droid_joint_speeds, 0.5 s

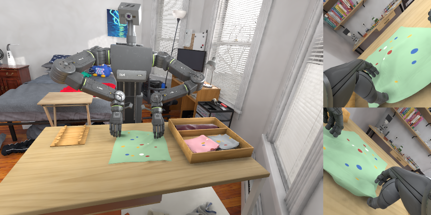R joints 81 32 -124 123 19 -80 118, 428 -92 22, 8 -1 -100, 99 -7 8, 41, tips 13 14 105, 17 67 105, 3 70 105, -10 68 102, -23 69 92. L joints 68 42 -106 119 15 -71 95, 464 104 23, 8 0 -100, -99 7 -8, 51, tips 13 -8 105, 18 -71 105, 4 -72 105, -11 -70 102, -23 -71 92. Torso joints 732. Base. Camera 1226 -97 499, -89 26 -37, 25 96 8

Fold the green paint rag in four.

[0.15, 0.00, 0.12, -0.24, 0.32, 0.22, -0.22, 0.36, -0.002, -0.041, 0.006, 0.000, 0.025, 0.002, 0.000, 0.012, 0.002, 0.000, 0.011, 0.000, 0.000, 0.010, 0.000, 0.16, 0.05, 0.08, -0.20, 0.33, 0.24, -0.30, 0.36, 0.000, 0.013, 0.000, 0.000, -0.004, 0.000, 0.000, 0.000, 0.000, 0.000, -0.009, 0.000, 0.000, -0.006, 0.000, 0.000, 0.000, 0.000, 0.000]
